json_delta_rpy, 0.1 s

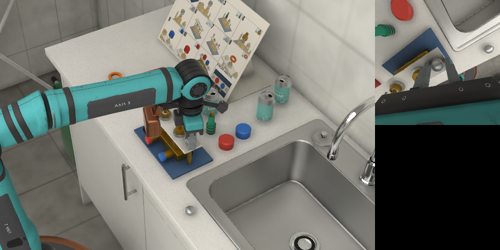R 540 116 108, 0 0 -100, 3 -100 0, 33. Camera 318 -1035 1335, 13 70 -71, 99 -17 2

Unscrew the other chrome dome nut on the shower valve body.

{"arm": {"position": {"x": 0.1, "y": 0.1, "z": 0.8}, "rotation": {"roll": 0.0, "pitch": 0.1, "yaw": -1.8}, "grip": 0.36}}
